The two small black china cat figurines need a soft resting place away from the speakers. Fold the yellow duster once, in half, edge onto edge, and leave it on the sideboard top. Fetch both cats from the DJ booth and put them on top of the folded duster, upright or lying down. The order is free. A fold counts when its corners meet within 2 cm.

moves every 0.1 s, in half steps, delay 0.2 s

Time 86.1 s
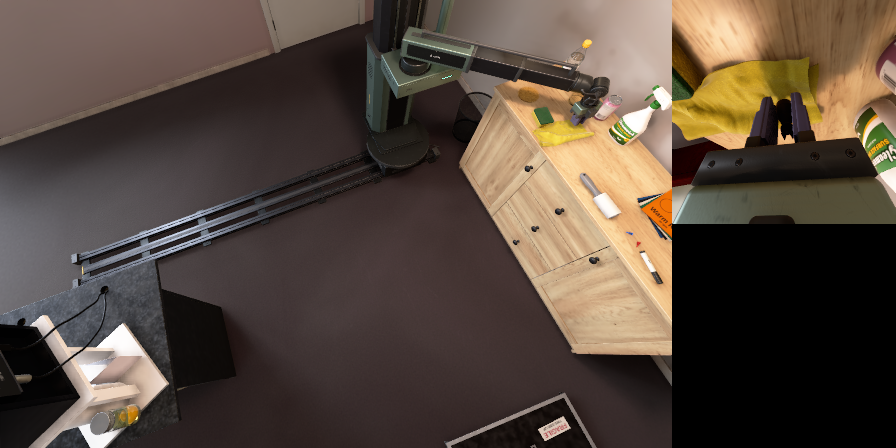C568 R760825508510599490596493526020e732777523

R489498497
R476500494
R460500489
R451500486
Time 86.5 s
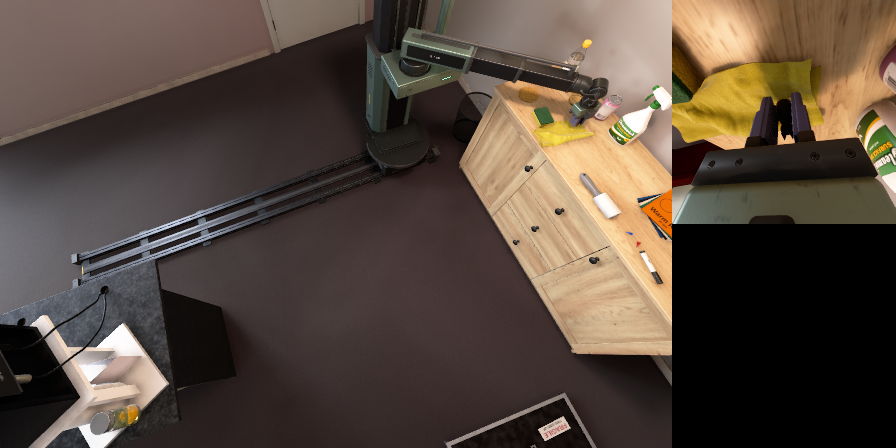C568 R759826508510599489596493526020e731777523

R447500485
R447500487
R456500489
R471500493
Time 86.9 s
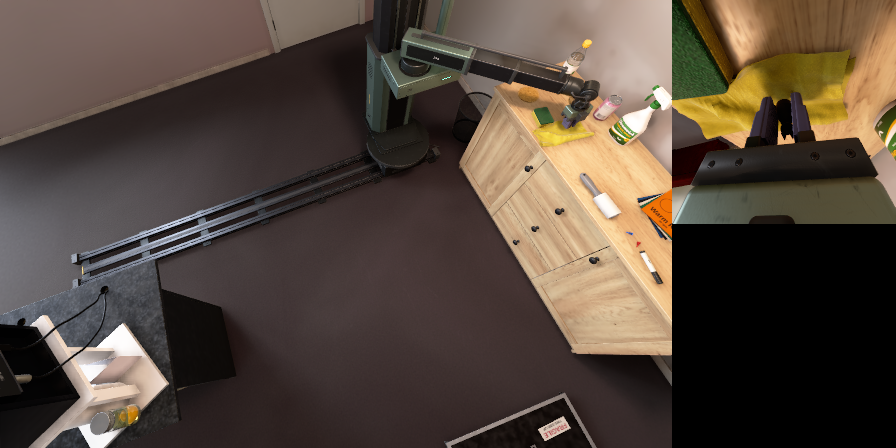C568 R750825505510599490596493526020e721777521

R486500495
hold
hold
hold
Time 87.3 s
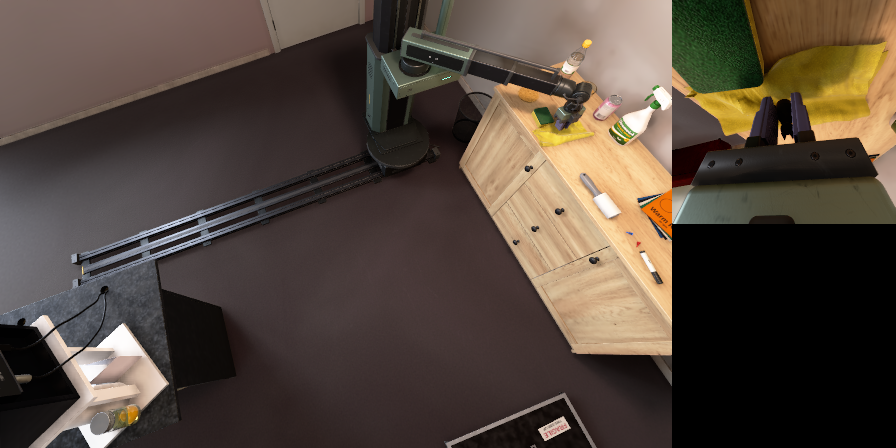C568 R742825503510599490596493526020e714777520

R500504500
R500514500e500514498
R500524500e500524498
R500526500e500526498
R500514500
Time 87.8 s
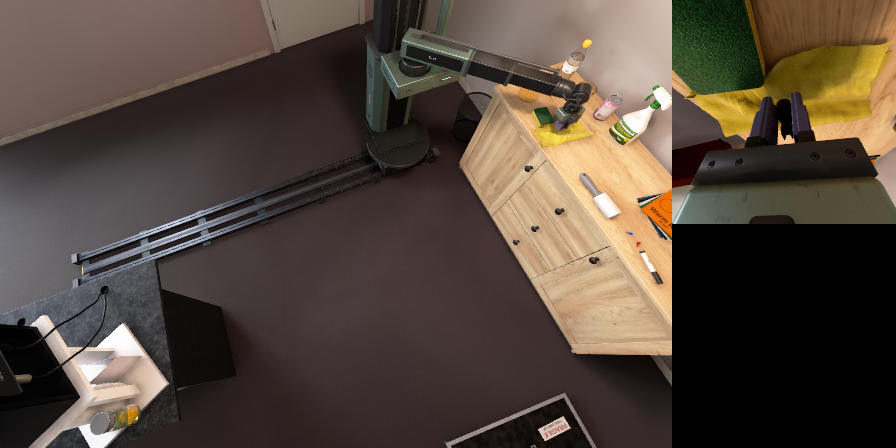C568 R742827503510599490596493526020e714779519

hold
hold
hold
R500500500500500500510
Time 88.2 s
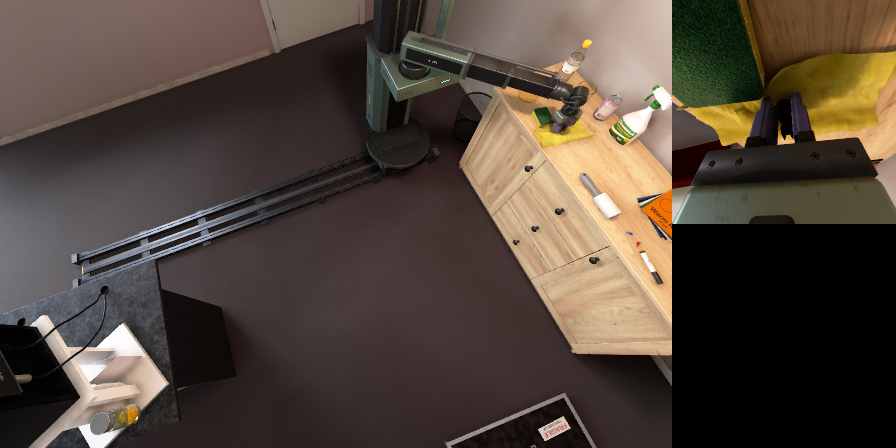C568 R742830503510599490596493526020e714782519

R500500500500500500526
hold
hold
hold
hold
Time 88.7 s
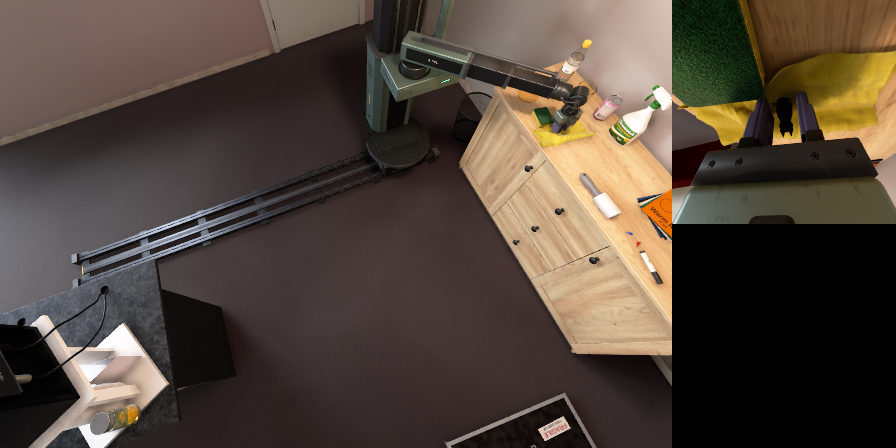C568 R742830503510599490596493526038e714782519

hold
R500496500
R500484500e500484498
R500466500e500468500
R500454500e500458500
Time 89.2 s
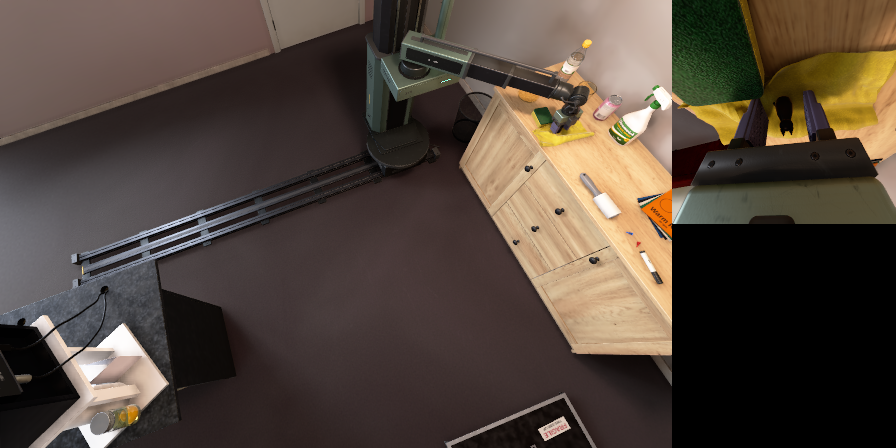C568 R742829503510599490596493526046e714782519

R500450500e498456500
R500456500e500458498
R500468500e500468498
hold
